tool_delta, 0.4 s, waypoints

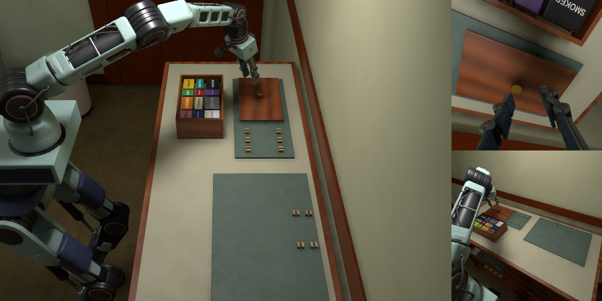R 94 953 1342, 25 95 19, -62 0 79, 44. Base. Camera 1077, 0 71 71, 100 -1 0

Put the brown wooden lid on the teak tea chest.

R478476518505495514500 B500500500
